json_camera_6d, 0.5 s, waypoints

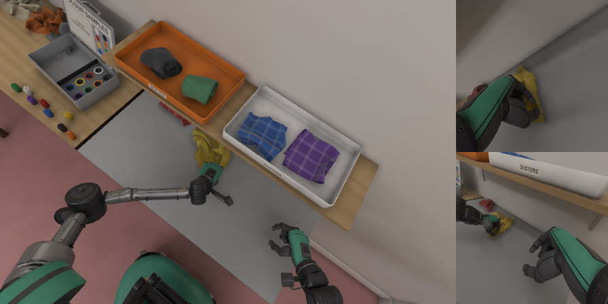R 141 259 754, -51 10 86, 28 -92 28, 16, tips 15 25 124, 15 68 125, 6 43 74, -10 40 66, -22 39 59. L -51 105 985, -7 32 95, -40 86 -32, 2, tips 16 -35 123, 16 -60 124, 7 -43 72, -9 -40 64, -21 -39 58. Base. Camera 978, 11 -39 -91
{"right": {"position": [0.141, 0.259, 0.754], "rotation": [-0.814, -0.383, -0.437, 0.284, -0.918, 0.277], "gripper": 0.016, "thumb": [0.015, 0.025, 0.124], "index": [0.015, 0.068, 0.125], "middle": [0.006, 0.043, 0.074], "ring": [-0.010, 0.040, 0.066], "little": [-0.022, 0.039, 0.059]}, "left": {"position": [-0.051, 0.105, 0.985], "rotation": [0.912, 0.404, -0.073, -0.405, 0.857, -0.318], "gripper": 0.002, "thumb": [0.016, -0.035, 0.123], "index": [0.016, -0.060, 0.124], "middle": [0.007, -0.043, 0.072], "ring": [-0.009, -0.040, 0.064], "little": [-0.021, -0.039, 0.058]}, "base": [0.000, 0.000, 0.000]}

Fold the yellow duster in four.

{"right": {"position": [0.141, 0.259, 0.755], "rotation": [-0.814, -0.383, -0.437, 0.284, -0.918, 0.277], "gripper": 0.016, "thumb": [0.014, 0.025, 0.124], "index": [0.015, 0.068, 0.125], "middle": [0.006, 0.044, 0.075], "ring": [-0.010, 0.040, 0.066], "little": [-0.021, 0.039, 0.060]}, "left": {"position": [-0.053, 0.107, 0.984], "rotation": [0.941, 0.337, -0.038, -0.330, 0.885, -0.329], "gripper": 0.014, "thumb": [0.015, -0.027, 0.125], "index": [0.015, -0.067, 0.125], "middle": [0.007, -0.043, 0.075], "ring": [-0.009, -0.040, 0.066], "little": [-0.021, -0.039, 0.059]}, "base": [0.000, 0.000, 0.000]}
